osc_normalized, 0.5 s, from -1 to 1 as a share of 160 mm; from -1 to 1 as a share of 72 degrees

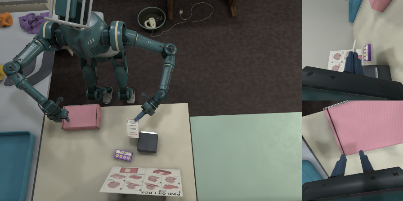R 535 -126 137, 8 1 -100, -7 100 1, 36. L 531 334 180, 66 -72 -22, -15 16 -97, 0. Base. Camera 928 513 1512, -36 -7 -93, -4 100 -5

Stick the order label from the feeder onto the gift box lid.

[0.281, 0.264, -0.022, 0.001, 0.052, 0.019, 0.35, -0.162, -0.621, 0.100, 0.004, 0.002, 0.031, 1.00, 0.000, 0.000, 0.000]
